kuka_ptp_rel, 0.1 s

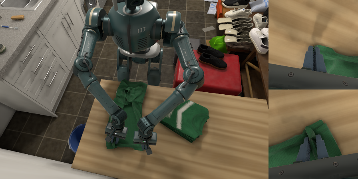R joints 92 -3 -120 54 -98 65 67, 623 -20 845, 39 -19 -90, -7 -98 17, 16. L joints 91 23 -109 67 -95 61 55, 628 151 853, 29 0 -96, 11 -99 3, 3. Torso joints 366. Base. Camera 759 190 1738, -46 -16 -87, -19 98 -8

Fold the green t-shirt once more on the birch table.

R: PTP_REL {A1 -0.19, A2 -0.49, A3 0.11, A4 -0.77, A5 0.11, A6 0.11, A7 -0.30}
R: GRIP(23.5)
L: GRIP(1.5)
